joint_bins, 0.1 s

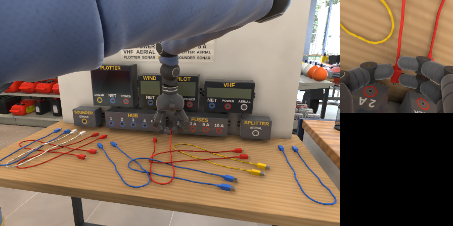R joints 105 41 -116 96 -68 5 38, 842 -276 44, 11 3 -99, -30 95 -1, 7, tips 0 -16 159, 15 11 160, -15 15 160. Torso joints 652. Base. Camera -102 -538 413, 93 26 -28, 27 -96 0

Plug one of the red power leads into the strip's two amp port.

127 132 129 129 127 124 137 0 128 128 128 128 128 128 128 128 128 128 128 128 128
